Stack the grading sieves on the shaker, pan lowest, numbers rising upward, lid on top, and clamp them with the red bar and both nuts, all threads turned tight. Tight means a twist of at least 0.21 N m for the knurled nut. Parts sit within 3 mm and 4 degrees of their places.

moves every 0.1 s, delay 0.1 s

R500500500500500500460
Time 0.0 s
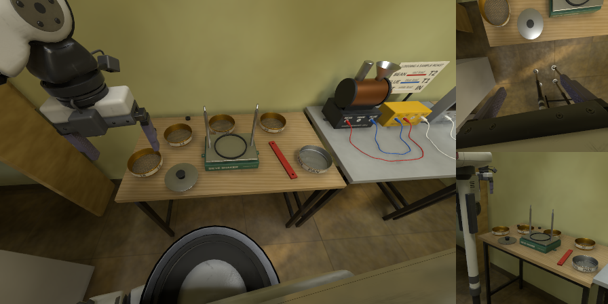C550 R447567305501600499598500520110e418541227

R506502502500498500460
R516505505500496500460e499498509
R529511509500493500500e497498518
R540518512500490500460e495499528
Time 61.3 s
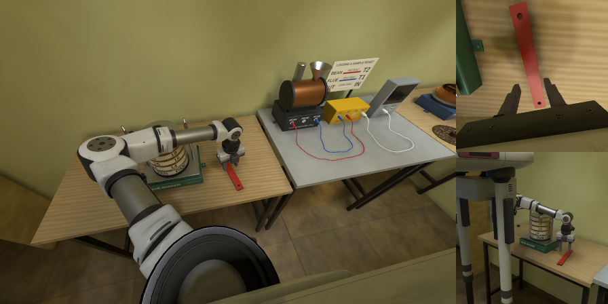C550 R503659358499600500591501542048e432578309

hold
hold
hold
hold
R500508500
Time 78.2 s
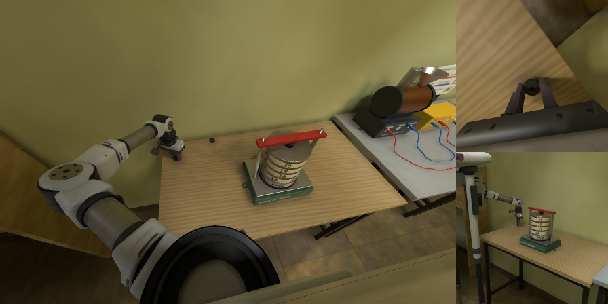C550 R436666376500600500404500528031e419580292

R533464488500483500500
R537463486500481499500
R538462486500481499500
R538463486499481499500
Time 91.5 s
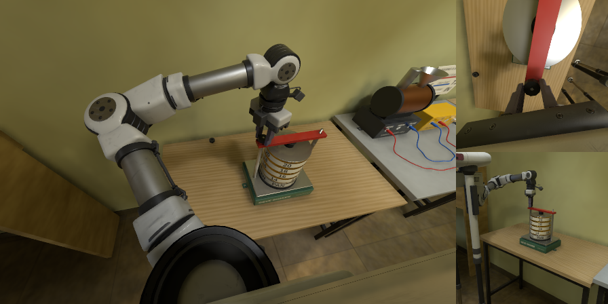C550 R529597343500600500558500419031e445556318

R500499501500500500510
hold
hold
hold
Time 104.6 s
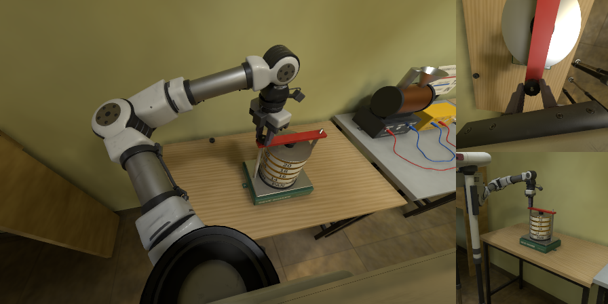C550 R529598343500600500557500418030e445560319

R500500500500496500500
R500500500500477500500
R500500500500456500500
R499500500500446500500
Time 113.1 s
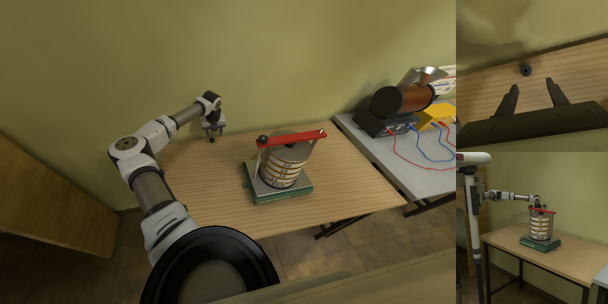C550 R481654406497598517598500520056e441586318

R493516510501497500500
R498506504
hold
hold
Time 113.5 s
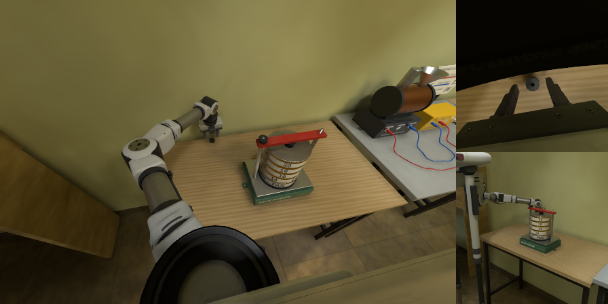C550 R477662411496598517597500525056e444590320

hold
R500508498
R500516497
R500518498
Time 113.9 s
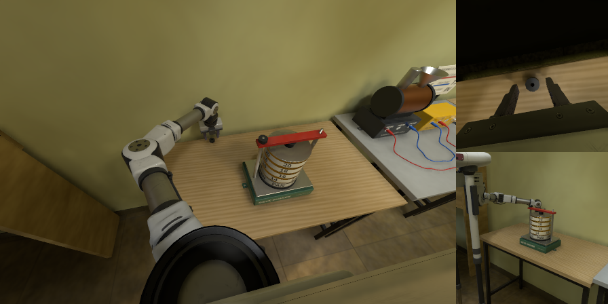C550 R477664411496598518597500525056e444590320

R500514499
R500508499
hold
hold
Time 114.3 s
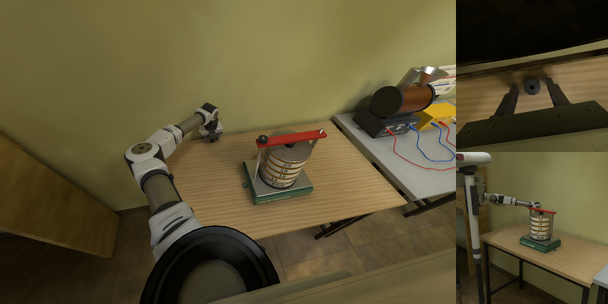C550 R477669410496598518597500525056e445593319

R500500500500500500460
R500500500500500500460
R500500500500500500460
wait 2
R500500500500500500460
R500500500500500500468
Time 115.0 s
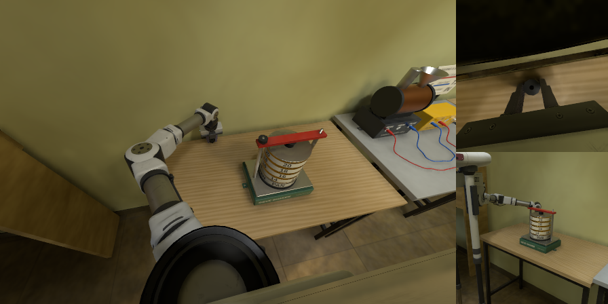C550 R477669410496598518597500525032e445593319

hold
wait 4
R501491500500499500500
R503483498500495500500e498494500
R510476494499486500500e499490500
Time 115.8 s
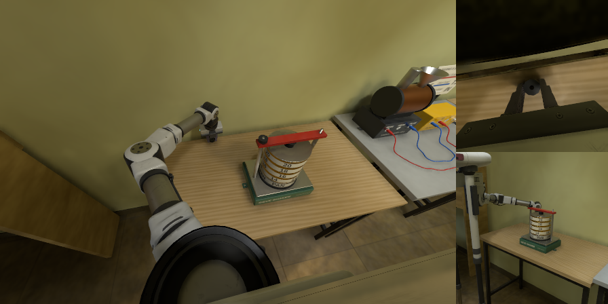C550 R478667410495598518596500527031e444592319

R517474489499476500500e501488502
R523471486500469500500e504487505
R525471484500466500500
R526470483500465500500
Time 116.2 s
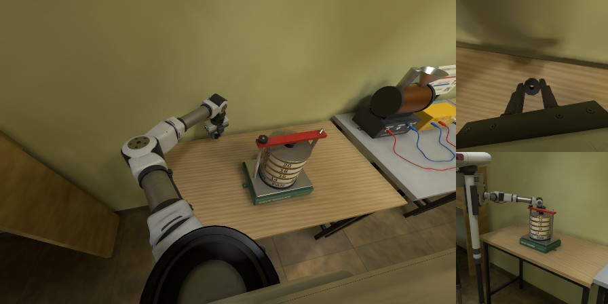C550 R485655405489598515580500560031e445588320

R527471483499465499500
R527472483499465499500
R527472483500464499500
R527471482500464500500
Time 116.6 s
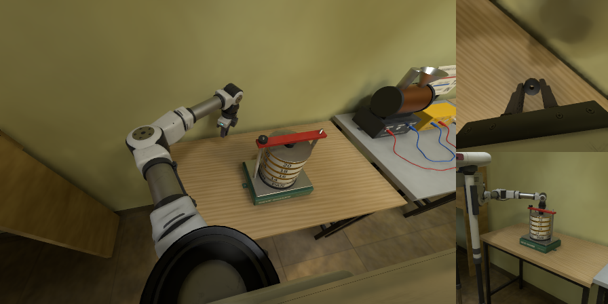C550 R497643398484598507540500592031e449582324

R528471482499465500500
R528472483499465500500e516484509
R528472483500464499500e516475508
R529472482500464499500e515466505
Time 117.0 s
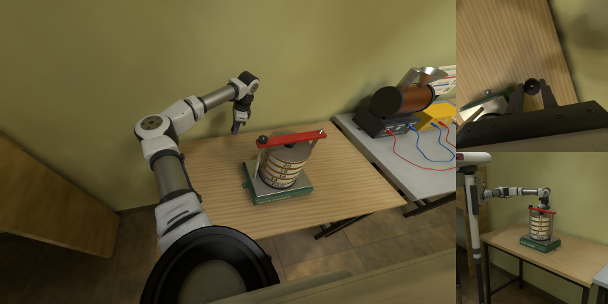C550 R509631391482598498489500599031e456577328

R529472482500464500500e515471504
R530471482500465500500e516470503
R531472482499465499500e516472502
R531472482499464499500e515479502
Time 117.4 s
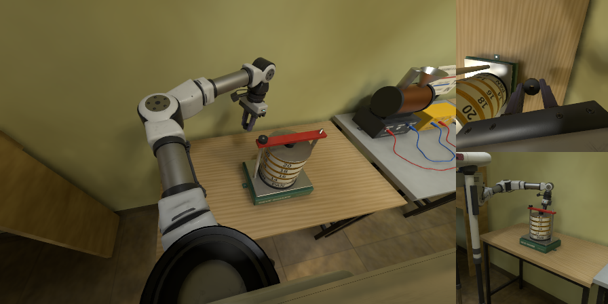C550 R522618383485598490441499581031e462563330

R532472482500464499500
R532472482500465500500
R532472482500465500500
R533472482500464500500
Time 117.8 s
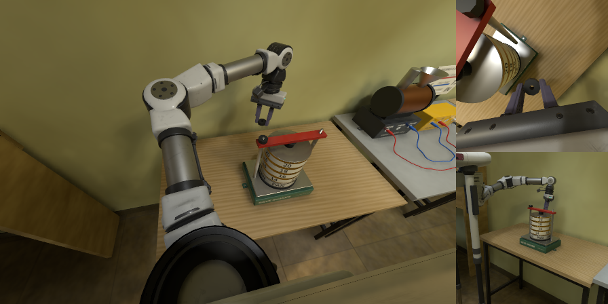C550 R536606376493598484408500540031e468555330

R533472482500464499500
R534473483499465499500e513488500
R535473483499465499500e513489500
R536474483500465500500
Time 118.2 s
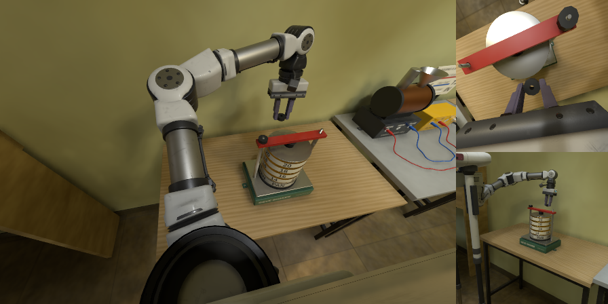C550 R550594368502598482401500489031e473548330

R536475482500464500500
R537477482500464500500e516491500
R538481482500465499500e516496502
R538488483499465499500e518501504
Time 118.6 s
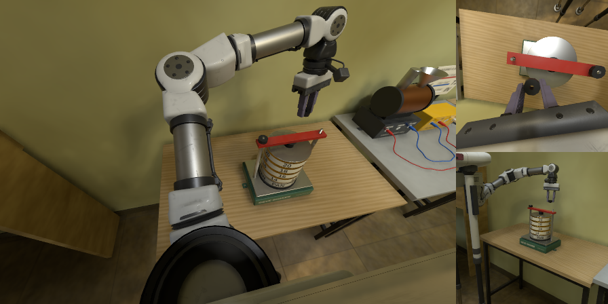C550 R566584361510598486420500440031e480542329

R537494483499465499500e517503504
R532505485500467500500e514502503
R525515488500470500500
R516520493500480500500
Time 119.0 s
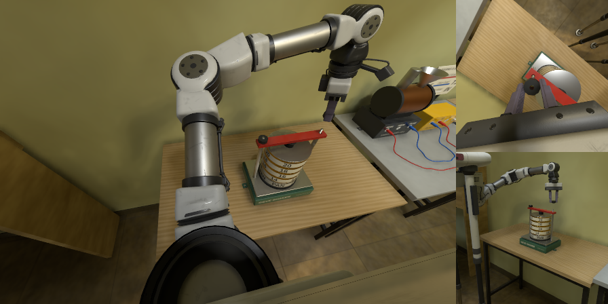C550 R579582355515598492453500412031e487542330

R507519497500490499500
R502511500
R499504500500499500500
R499500500
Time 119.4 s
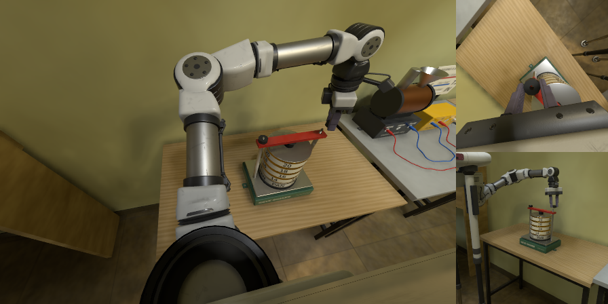C550 R584590353517598495471500404031e488543331

hold
hold
R495502502
R491505504
R491508504
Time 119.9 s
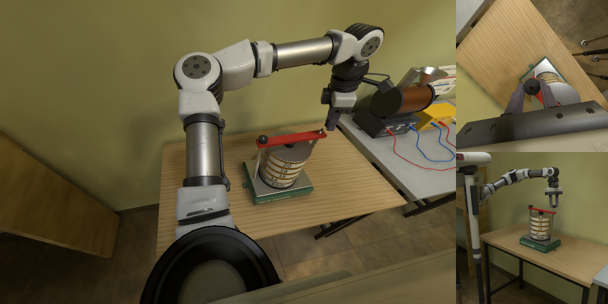C550 R583590353517598495471500404031e487543331

R494509502
R497508501
R499507500
R500504500
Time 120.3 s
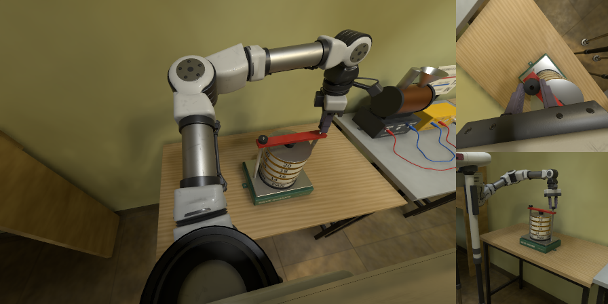C550 R580593354517598495471500404031e484544331

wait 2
R500500500
hold
R500503500
R500505500
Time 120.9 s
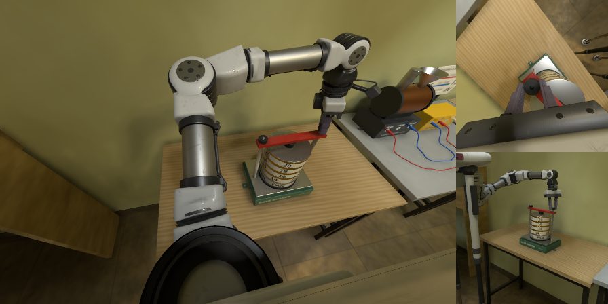C550 R580595354517598495471500404031e484545331

R500506500
R500505500500503500500
R500503500500516500500
R500501500500531500500
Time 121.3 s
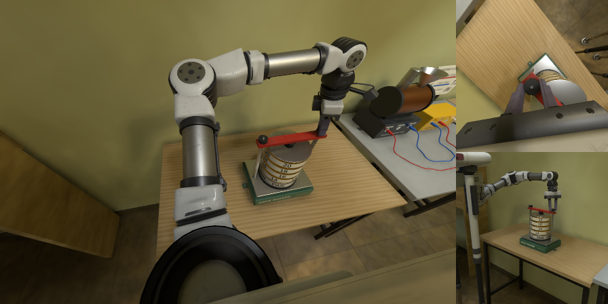C550 R580597354517598494467500406031e484546331

R500501500500539500500
R501501500501541500500
R501501500501541500500
R501502500501541500500
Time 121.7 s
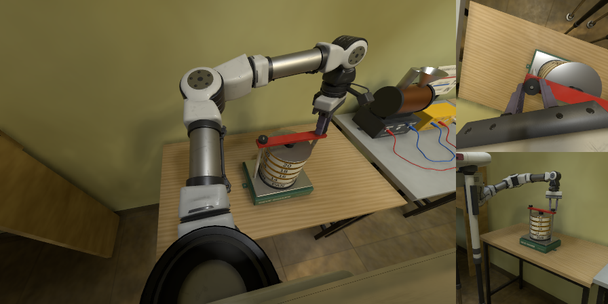C550 R580597354512598487427500432031e488551334

R500501500501541500500e517512505
R500501500501541500500
R500502500501541500500
R501502500501541500500
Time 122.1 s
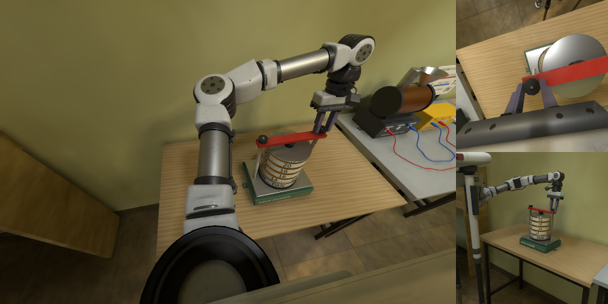C550 R580597354501598482400500492031e495555335

R501502500500541500500e513492498
R500502500500541500500
R500502501501541500500
R500502501501541500500e509491497
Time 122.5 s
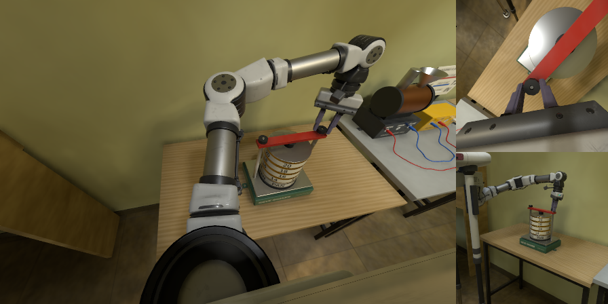C550 R580597354491598484413500550031e500554335

R501502500501541500500
R501502500501541500500
R500502500501541500500
R500502501501541500500
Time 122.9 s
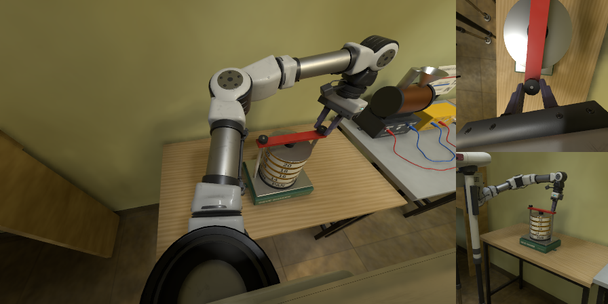C550 R580596354484598492457501590031e503551334

R500502501501541500500
R501502501501540500500
R501502500501540500500
R501502500501541500500
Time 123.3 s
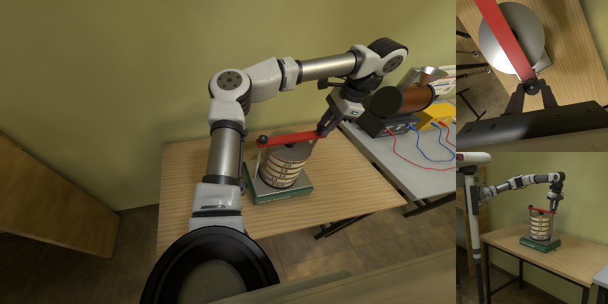C550 R580597354483598502514501599031e503552334

R501501500501541500500
R501501500501541500500
R501501500501541500500
R501501500501541500500
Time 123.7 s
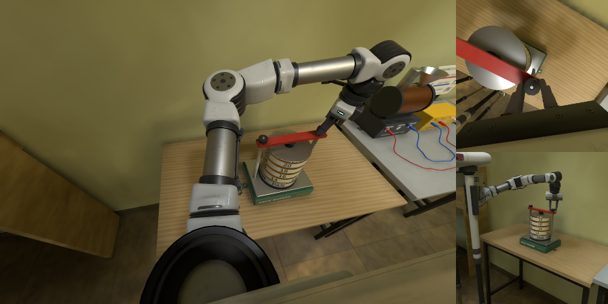C550 R580597354487598511568501573031e500553335

R501501500501540500500
R501501500501540499500
R501501500501541499500
R501501500501541499500
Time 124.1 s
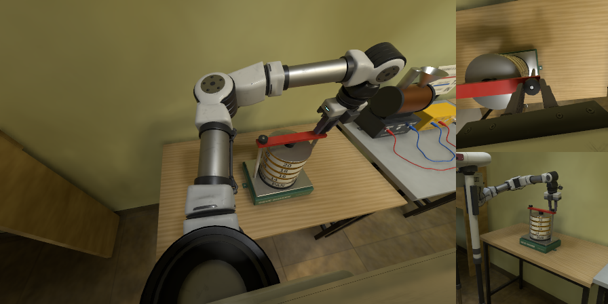C550 R580597354495599517597501523031e495554335

R501501500501541499500
R501501500501541499500
R501501500501541499500
R501501500500540500500
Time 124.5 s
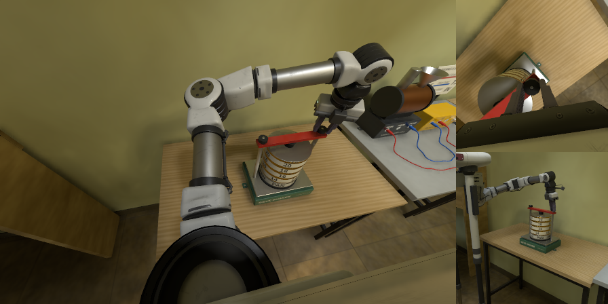C550 R580597354506598516593500464031e490557336

R501501500500540500500
R501501500500538500500e493515502
R501501500500524500500
hold
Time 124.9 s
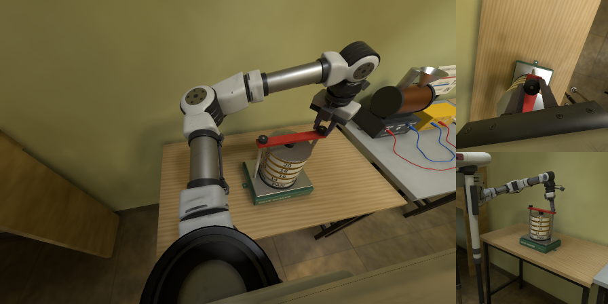C550 R580597354514598510560500420031e486562336

hold
hold
R500501500500500500510
hold
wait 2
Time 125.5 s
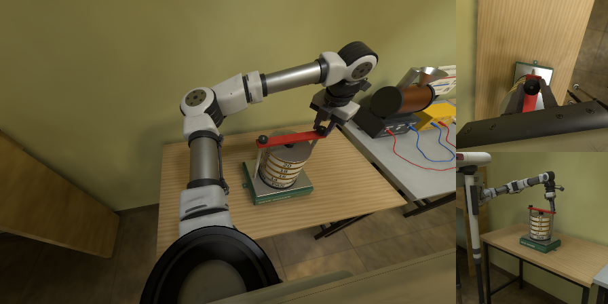C550 R580597354514598510558500418031e486563336

hold
hold
R500500500498488499500
R500500500494467498500
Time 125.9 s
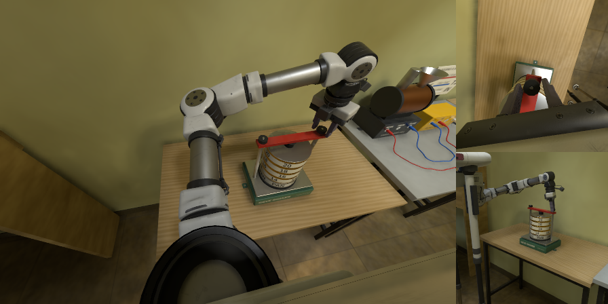C550 R580597354514598510558500418041e486563336

R500500500492452498500
R500500501491446499500
R500500501491445499500
R501500500492445499500
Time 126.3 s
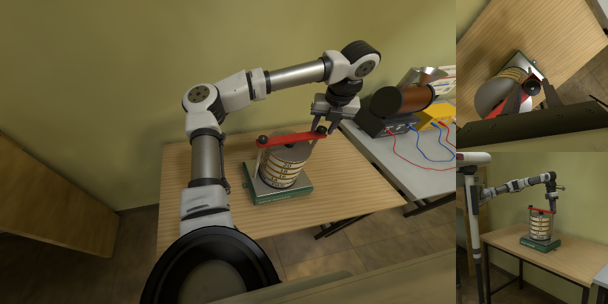C550 R580597354510599507597492477041e487561336

R500500500493445500500
R500500499494445500500
R500500500494445500500
R500500500495445501500
